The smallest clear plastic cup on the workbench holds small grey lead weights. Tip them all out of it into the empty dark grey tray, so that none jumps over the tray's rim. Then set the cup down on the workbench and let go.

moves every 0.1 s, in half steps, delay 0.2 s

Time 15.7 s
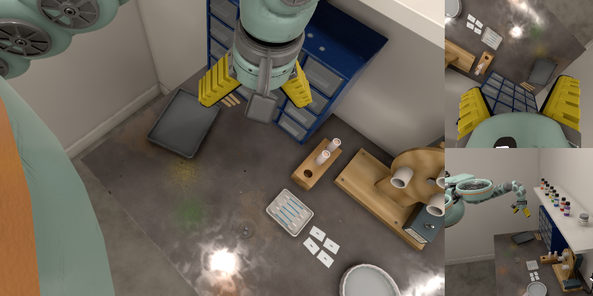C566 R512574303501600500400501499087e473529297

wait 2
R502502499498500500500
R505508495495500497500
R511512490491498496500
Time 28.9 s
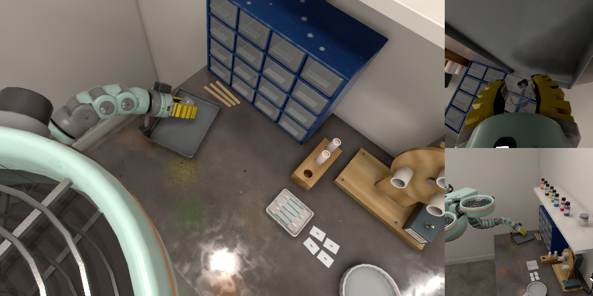C566 R479662355577558526444542571041e407636315

R498504500525520508500
R500506500522518510500
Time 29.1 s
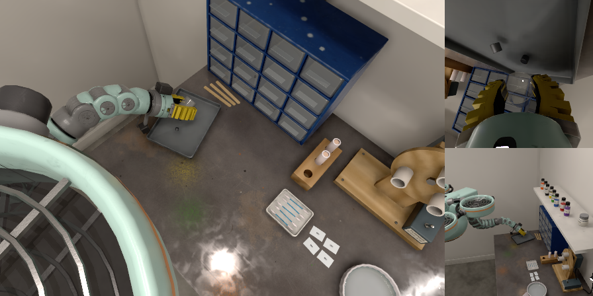C566 R479662355577558526450530581041e407636315

R500504502519514507500
R500502500515510506500
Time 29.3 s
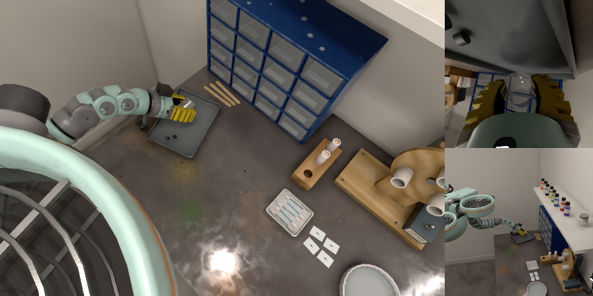C566 R479663355577558526455521586041e408636315

R498502500509506504500
R500500500
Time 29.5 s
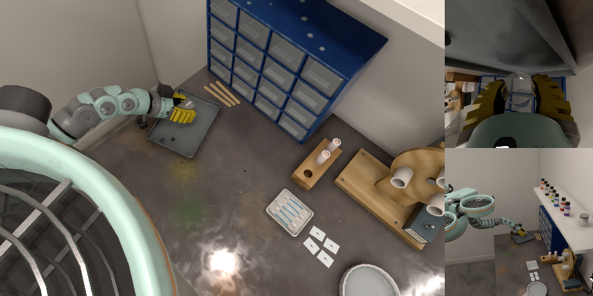C566 R479663355577558526458515589041e408636315

hold
hold
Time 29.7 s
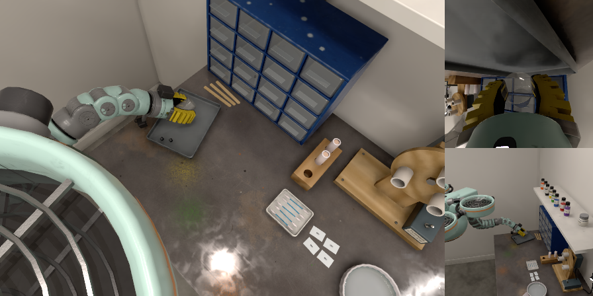C566 R479663355577559527459513590041e408636315

hold
hold
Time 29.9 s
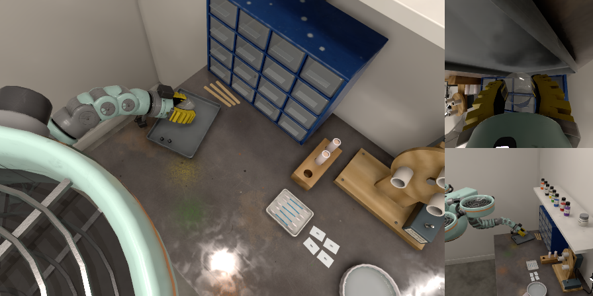C566 R479663355577559526459513590041e408636315

hold
hold
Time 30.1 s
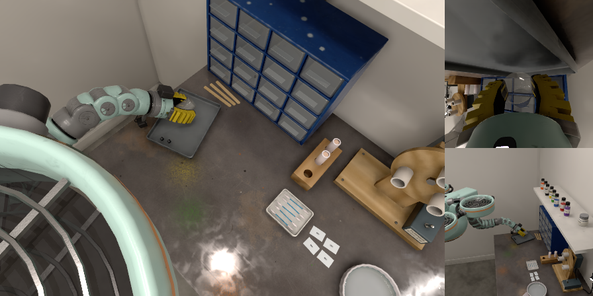C566 R479663355577559526459513590041e408636315

R500482500487492495500
R500468500474480490500
R501474502458468486500e496484507
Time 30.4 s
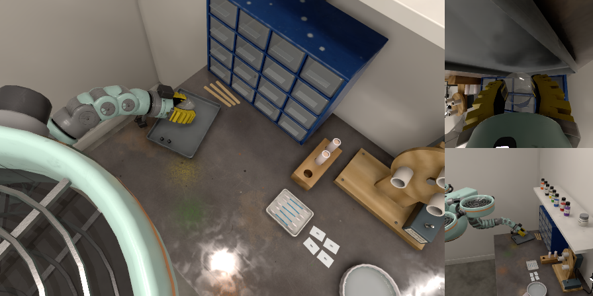C566 R479663355577559526459513590041e408636315

R502490500445458481500e499492504
R502498499434450476500e500498500
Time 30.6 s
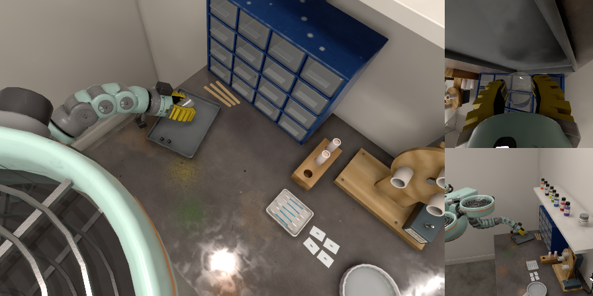C566 R479659355577559527451527583041e407634316

R500500498425442472500
R500500500421438471500
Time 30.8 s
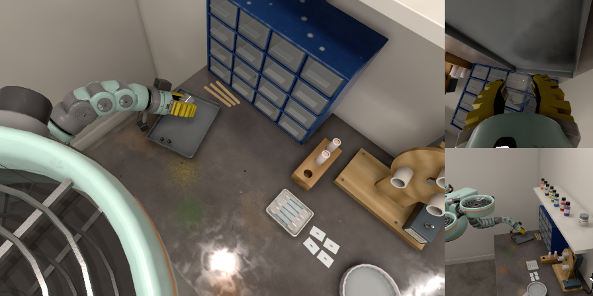C566 R479658355577559526443542571041e407633316

R500500500418438472500
R500500500418440472500
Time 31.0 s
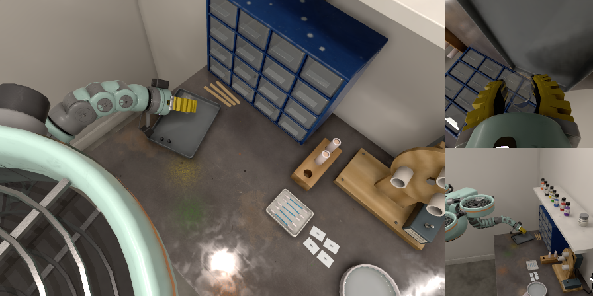C566 R479658355577558526436569534041e407634315

R500500500418440472500
R500500500418438472500e500502500
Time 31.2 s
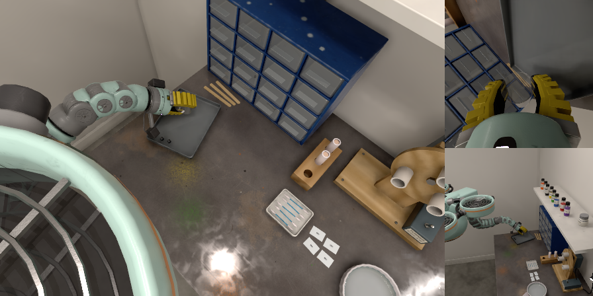C566 R479658355577558526438578507041e407634315

R500500500422440473500
R500500498433448478500
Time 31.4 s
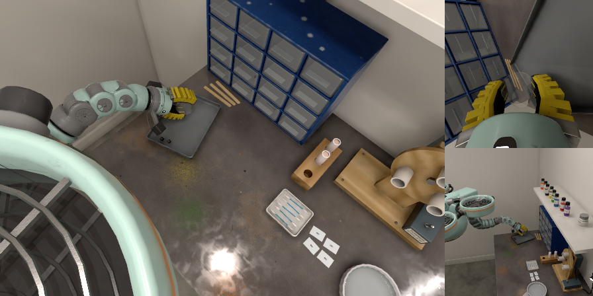C566 R479658355577558526453579461041e408635315

R501500496445462481500
R504496483460484488500
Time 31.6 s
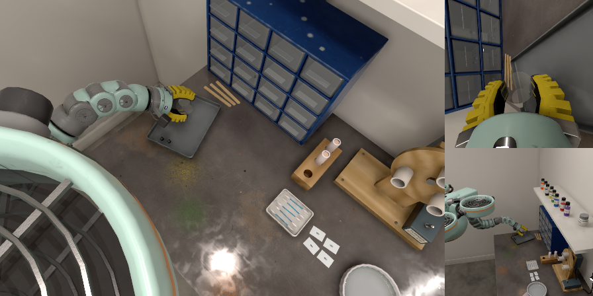C566 R479658355577559526467571438041e408635315

R506492465471504493500
R511490445473516493500
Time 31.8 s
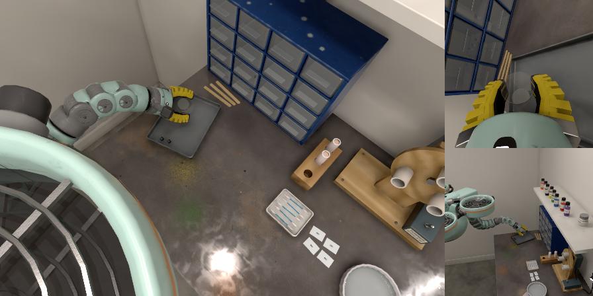C566 R479658355577559526482558420041e408636315

R513492431473520493500
R515492421472520495500
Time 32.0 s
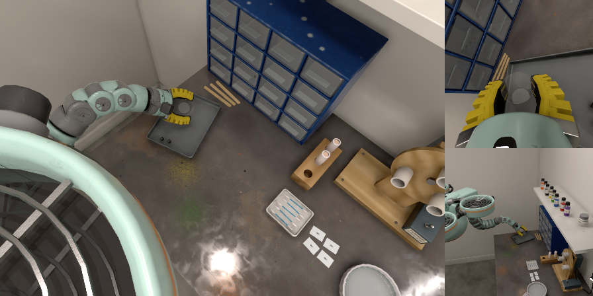C566 R480657351579559519484549414041e408636315

R516494415472520495500e503506486
R516496409470522495500
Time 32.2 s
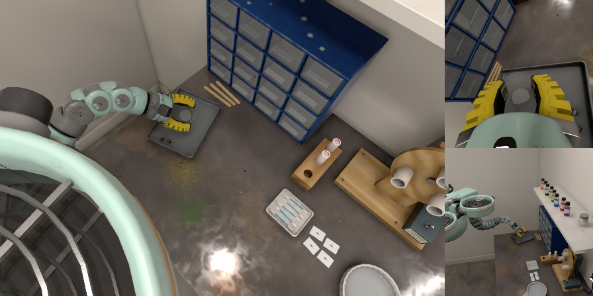C566 R481657344581558507479540411041e409637314

R514500409470520495500
R516504409471520493500
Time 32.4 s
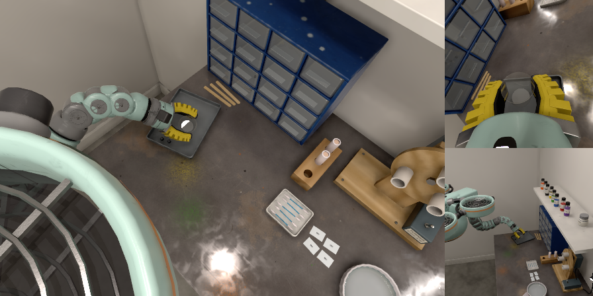C566 R483656333582557493471530409041e409638311

R515508413471520493500
R513510421473520493500
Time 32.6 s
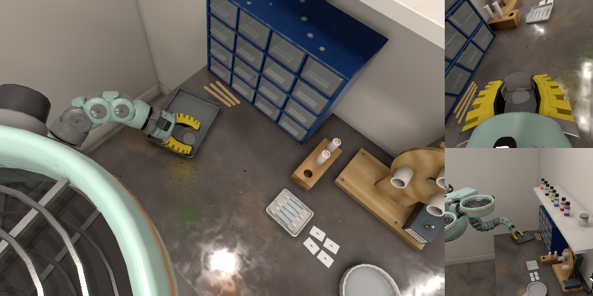C566 R484656323582554481466520408041e410641308

R512514427474520496500
R512524435480516497500
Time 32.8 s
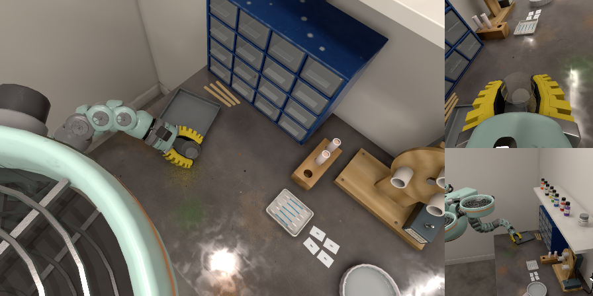C566 R486657314582549470460511409041e412644305

R509532445486508499500e502520474
R505532464
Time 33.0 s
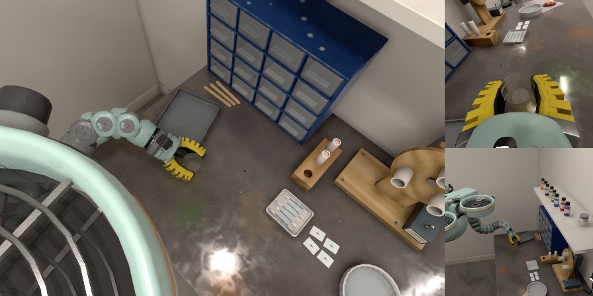C566 R487659306580545460453504412041e414646302

R500524484
R499512496
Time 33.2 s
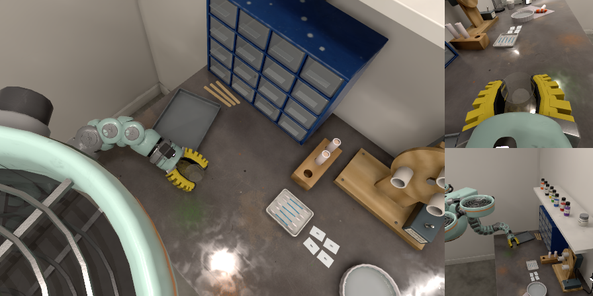C566 R488662301579542456451500413041e414648300

R500504500
hold
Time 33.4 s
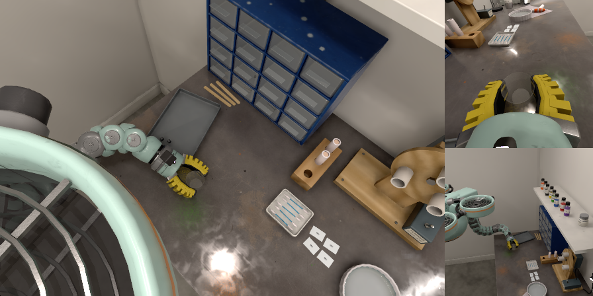C566 R488664300579542456451500413041e414648299

hold
hold
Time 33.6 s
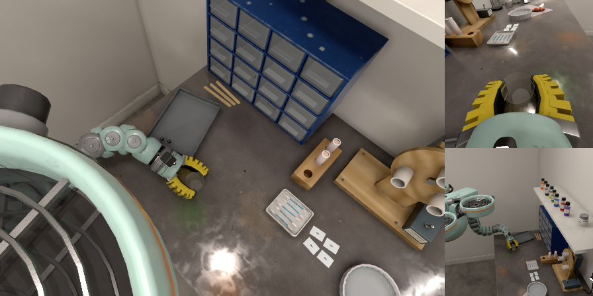C566 R488665300579542456451500413041e413648299

R500502500
R500506500
R500506500
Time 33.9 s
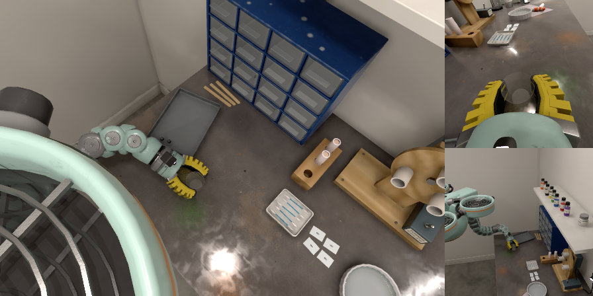C566 R488665300579542456451500413041e413648299

R500506500
R500508500
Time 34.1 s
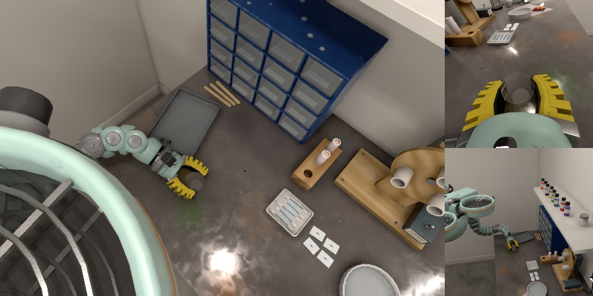C566 R488666300579542456451500413041e414649299

R500508500
R500508500
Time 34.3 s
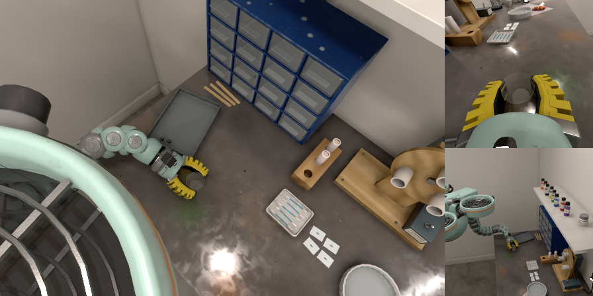C566 R488666300579542456451500413041e414649299

R500506500
R500500500
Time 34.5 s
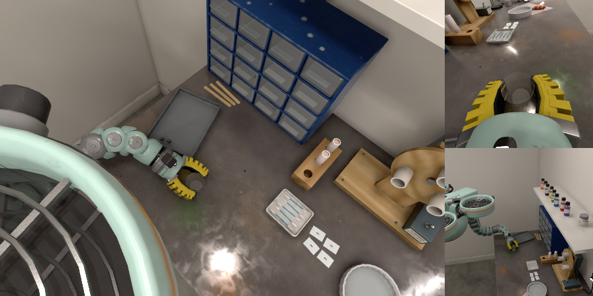C566 R488667300579542456451500413041e414649299

R500500500500500500500
hold
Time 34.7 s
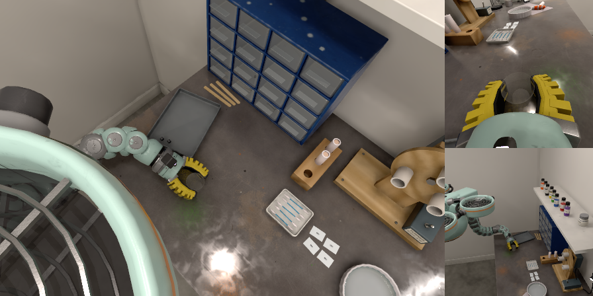C566 R488667300579542456451501413040e414649298

hold
hold
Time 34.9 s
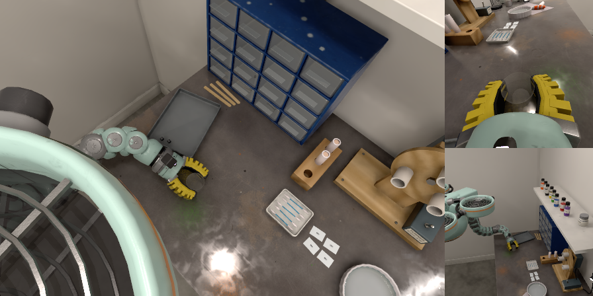C566 R488667300579542456451501413040e414649298

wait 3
R500502500500500500512
hold
hold
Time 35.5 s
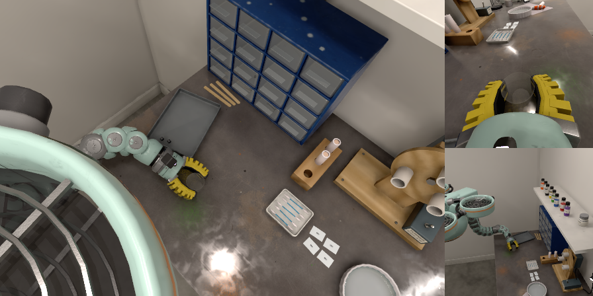C566 R488667300579542456451501413040e414649298

hold
R500500500
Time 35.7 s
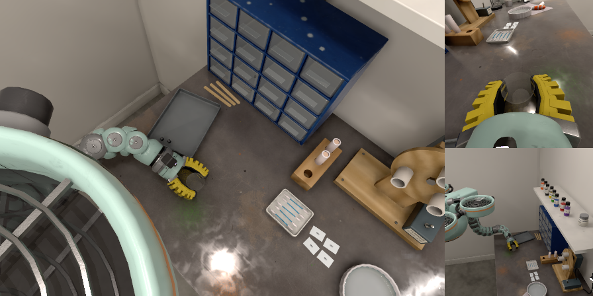C566 R488667300579542456451501413040e414649298

hold
R500498502500500500530
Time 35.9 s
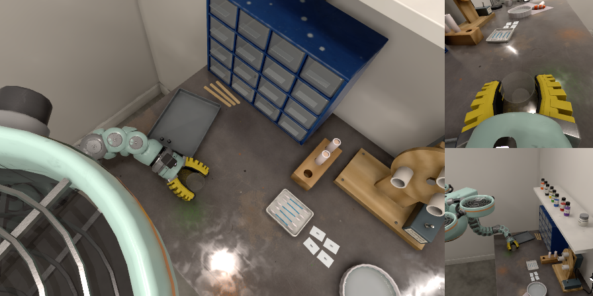C566 R488667300579542456451500413055e414649298

R493492504
R486484509
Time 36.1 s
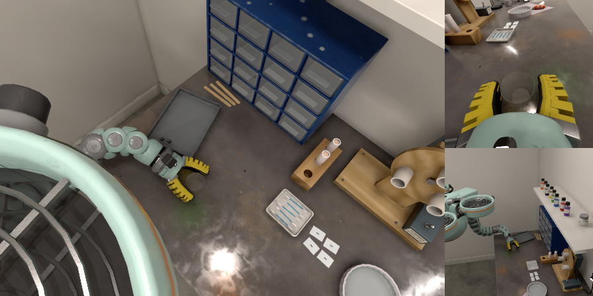C566 R488667300579542456451501413057e414649298

R478474513
R473462516
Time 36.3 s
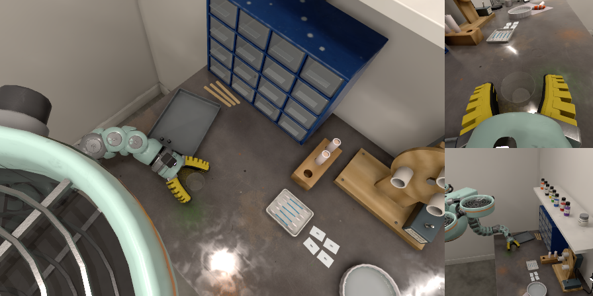C566 R488667300579542456451501413072e413649299

R471450518
R471442518
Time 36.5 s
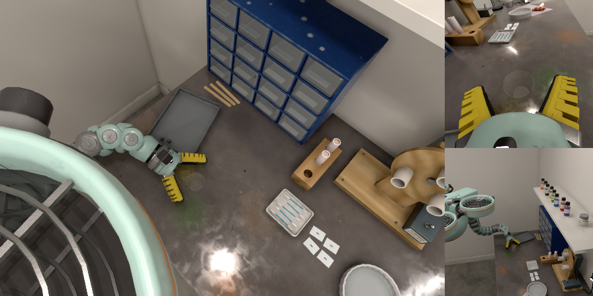C566 R485664302579542456451500413086e412648300

R473434516
R478430515499502498500
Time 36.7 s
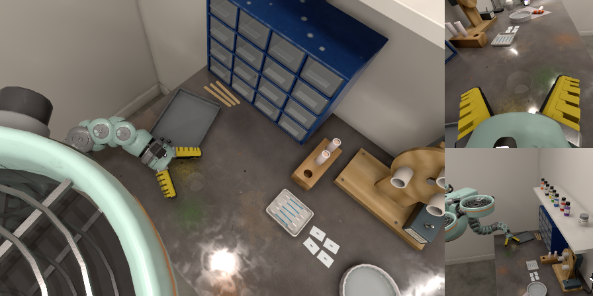C566 R481657304579543457452501412087e409645302

R483440510e492476525
R488454507e488478524
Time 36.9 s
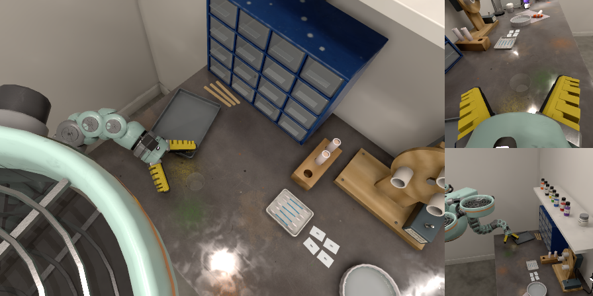C566 R479652305579543457452501412087e408644303

R493474502e492486515
hold
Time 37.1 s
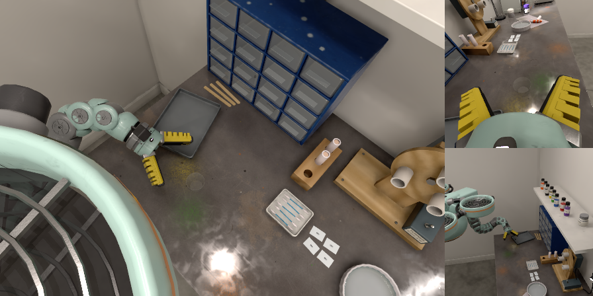C566 R477645306579542456451501413087e407642306

hold
hold
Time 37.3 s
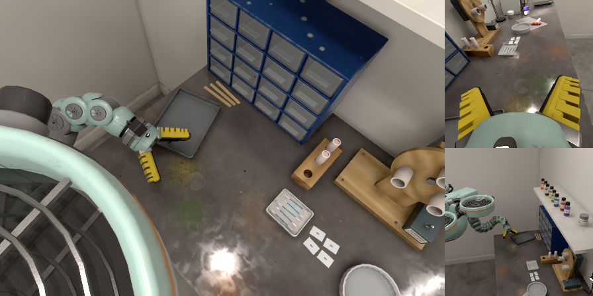C566 R476642307579542456451501413087e406640307

hold
hold
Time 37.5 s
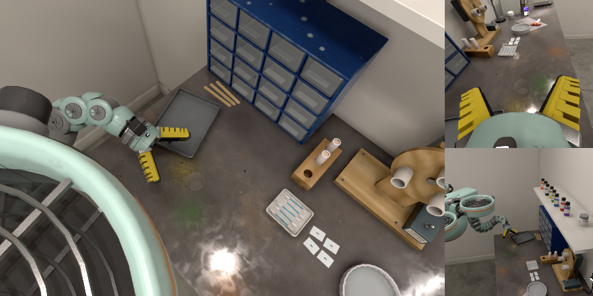C566 R476642307579542456451500413087e406640307

hold
hold
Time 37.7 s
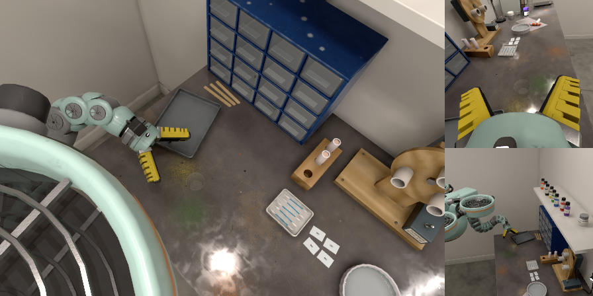C566 R476642307579542456451501413087e406640307

hold
hold
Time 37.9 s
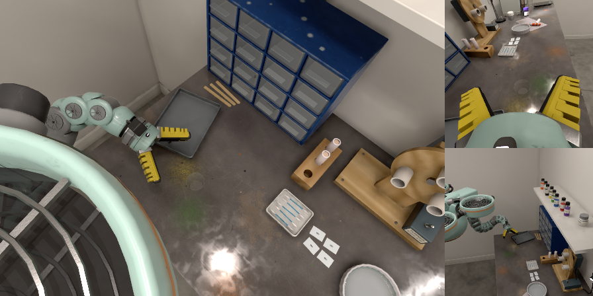C566 R476642307579542456451501413087e406640307

hold
hold
